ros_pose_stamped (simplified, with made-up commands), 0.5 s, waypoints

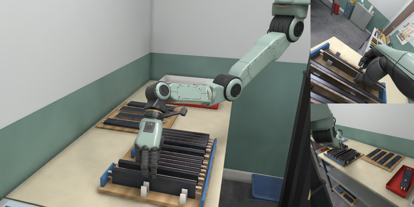R 565 596 919, -2 3 -100, 10 99 3, 28, tips 19 32 148, 31 79 150, 9 80 150, -13 50 71. Base. Camera 416 1432 1443, 16 -93 -33, -98 -18 2
pose: {position: {x: 0.5650, y: 0.5960, z: 0.9186}, orientation: {x: -0.049, y: -0.999, z: -0.017, w: 0.010}}
gripper: {position: 0.0284}
thumb: {thumb_x: 0.0194, thumb_y: 0.0320, thumb_z: 0.1484}
index: {index_x: 0.0307, index_y: 0.0788, index_z: 0.1500}
middle: {middle_x: 0.0087, middle_y: 0.0801, middle_z: 0.1500}
ring: {ring_x: -0.0134, ring_y: 0.0501, ring_z: 0.0709}
base: {forward: 0.0000, left: 0.0000, turn_left: 0.000}

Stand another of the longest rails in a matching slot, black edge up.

pose: {position: {x: 0.5804, y: 0.5193, z: 0.9291}, orientation: {x: -0.194, y: -0.981, z: -0.019, w: 0.006}}
gripper: {position: 0.0691}
thumb: {thumb_x: 0.0194, thumb_y: 0.0099, thumb_z: 0.1484}
index: {index_x: 0.0307, index_y: 0.1007, index_z: 0.1500}
middle: {middle_x: 0.0085, middle_y: 0.1008, middle_z: 0.1501}
ring: {ring_x: -0.0134, ring_y: 0.0481, ring_z: 0.0790}
